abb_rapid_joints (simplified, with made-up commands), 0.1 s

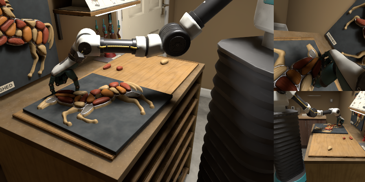R joints 39 8 55 5 -57 1, 647 -318 50, 0 0 -100, 99 -10 0, 52, tips 13 1 124, 15 92 125, 6 44 64, -10 42 57, -22 41 52. Torso joints 443. Base. Camera 526 513 471, -17 -86 -47, -98 20 -1
MoveAbsJ [39.3,8.2,55.1,5.2,-57.3,1.3], v10, fine, tool0;
g_MoveTo 51.7;
Set_thumb [13.5,1.3,124.0];
Set_index [14.9,91.7,125.1];
Set_middle [6.3,44.3,64.0];
Set_ring [-9.7,41.9,57.3];
Set_little [-21.5,40.8,52.4];
Set_torso [443.0];
Set_base [0.0,0.0,0.0];

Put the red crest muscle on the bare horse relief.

MoveAbsJ [39.2,8.3,56.9,5.2,-58.9,1.5], v80, fine, tool0;
g_MoveTo 53.1;
Set_thumb [14.3,-0.1,123.9];
Set_index [14.9,91.9,125.1];
Set_middle [6.3,44.3,63.9];
Set_ring [-9.8,41.3,57.7];
Set_little [-21.2,40.8,52.4];
